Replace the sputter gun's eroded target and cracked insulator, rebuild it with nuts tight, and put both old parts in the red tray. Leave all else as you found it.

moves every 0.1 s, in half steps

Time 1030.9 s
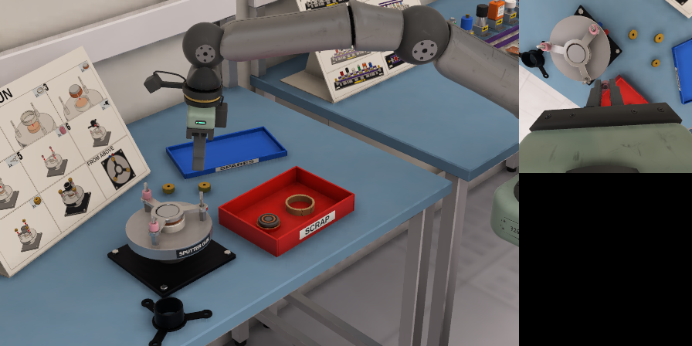C531 R468695586490599500498500600014e564637594

R508508434500508500500
R503520460
R502520484
R500512496
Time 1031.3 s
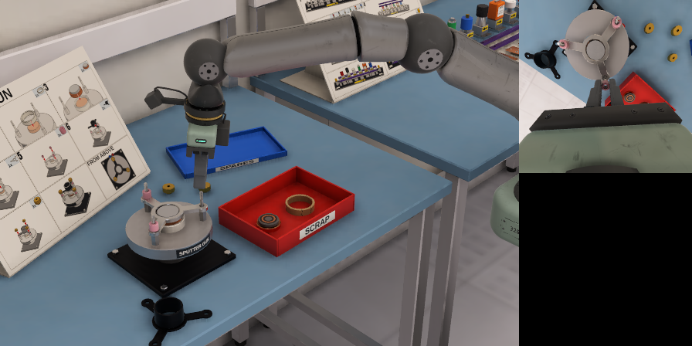C531 R469698577490599501502500600014e564638589

hold
R500502500
hold
hold
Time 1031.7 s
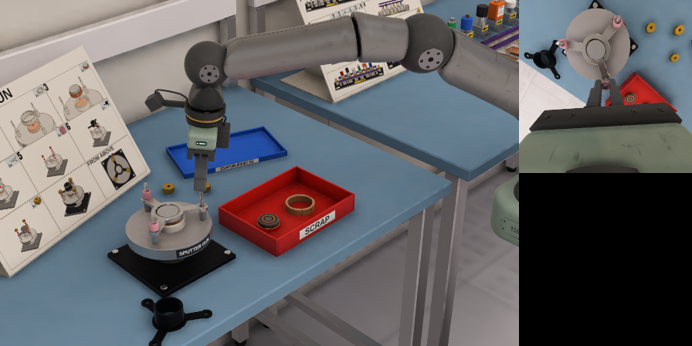C531 R469699576490599500502500600014e564638589

R500504502
R500508502500502500500
R500510500
R500512500
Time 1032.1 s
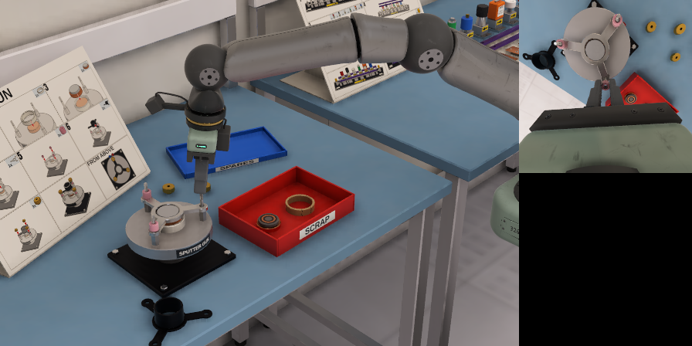C531 R469701576490599500503500600014e564638589

R500512500
R500508500
R500504500
R500502500
